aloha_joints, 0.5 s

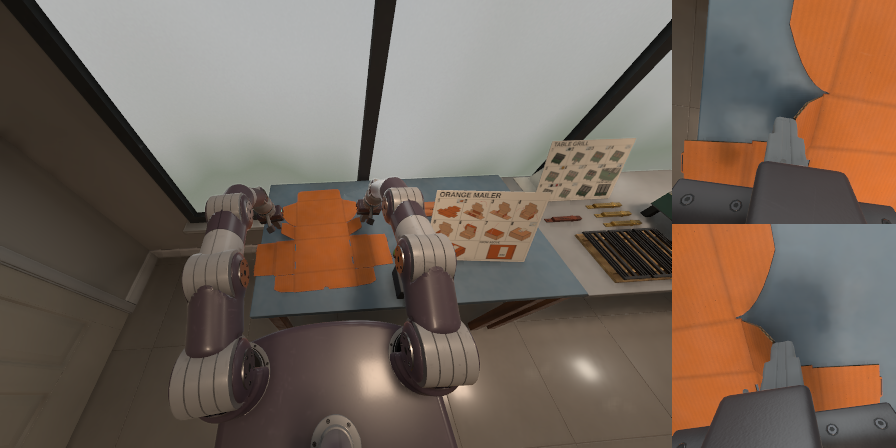R joints 3 68 19 45 13 39 -12, 631 -185 68, 17 14 -98, 1 -99 -14, 0. L joints 3 71 9 55 15 36 -14, 628 186 68, 17 -15 -97, 1 -99 15, 0. Torso joints 768. Base. Camera 17 -7 856, 60 -6 -80, -9 -100 0
[0.058, 1.246, 0.160, 0.952, 0.269, 0.633, -0.237, 0.00, 0.051, 1.191, 0.336, 0.779, 0.234, 0.681, -0.216, 0.00, 0.768, 0.000, 0.000, 0.000]

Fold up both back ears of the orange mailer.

[-0.040, 1.188, 0.175, 1.008, 0.188, 0.580, -0.082, 0.00, -0.045, 1.136, 0.351, 0.826, 0.151, 0.641, -0.067, 0.00, 0.768, 0.000, 0.000, 0.000]
